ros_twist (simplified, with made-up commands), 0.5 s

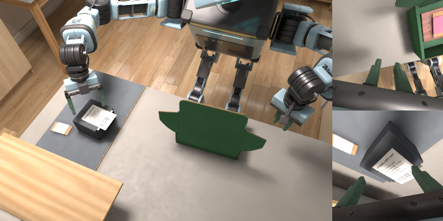R 661 -372 129, 33 18 -93, -73 67 -13, 100. L 507 294 164, -1 -1 -100, -45 -89 1, 28. Base. Camera 1071 152 941, -51 -25 -83, -38 92 -5

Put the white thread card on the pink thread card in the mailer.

right_twist: {linear: {x: 0.101, y: -0.180, z: -0.006}, angular: {x: 0.24, y: 0.02, z: -1.14}}
right_gripper: {position: 0.099}
left_twist: {linear: {x: 0.000, y: 0.000, z: 0.000}, angular: {x: 0.00, y: 0.00, z: 0.00}}
left_gripper: {position: 0.028}
cmd_vel: {linear: {x: 0.000, y: 0.000}, angular: {z: 0.000}}
